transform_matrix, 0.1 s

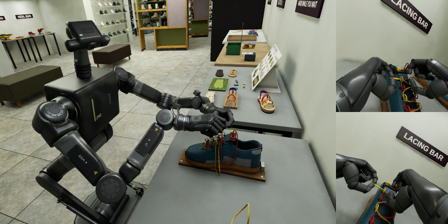R 628 4 157, 69 18 -70, 71 0 70, 5, tips 17 32 106, 18 61 108, 7 43 74, -10 41 66, -22 39 60. L 638 56 141, 20 -90 -38, -93 -6 -36, 0, tips 18 -36 106, 20 -51 108, 6 -44 64, -10 -43 57, -21 -42 52. Base. Camera 668 -660 607, -31 82 -47, 94 32 -6
right matrix: -0.132 0.710 0.692 0.628 0.983 0.004 0.184 0.004 0.128 0.704 -0.698 0.157; gripper: 0.005; thumb: 0.017 0.032 0.106; index: 0.018 0.061 0.108; middle: 0.007 0.043 0.074; ring: -0.010 0.041 0.066; little: -0.022 0.039 0.060
left matrix: -0.303 -0.932 0.201 0.638 -0.424 -0.057 -0.904 0.056 0.854 -0.359 -0.377 0.141; gripper: 0.000; thumb: 0.018 -0.036 0.106; index: 0.020 -0.051 0.108; middle: 0.006 -0.044 0.064; ring: -0.010 -0.043 0.057; little: -0.021 -0.042 0.052
base: 0.000 0.000 0.000

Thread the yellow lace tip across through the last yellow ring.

right matrix: -0.201 0.754 0.626 0.622 0.944 -0.022 0.330 -0.014 0.263 0.657 -0.707 0.165; gripper: 0.004; thumb: 0.017 0.033 0.106; middle: 0.007 0.043 0.073; little: -0.021 0.039 0.060
left matrix: -0.349 -0.915 0.201 0.633 -0.520 0.011 -0.854 0.096 0.780 -0.402 -0.480 0.157; thumb: 0.019 -0.039 0.105; index: 0.020 -0.048 0.106; ring: -0.010 -0.042 0.056
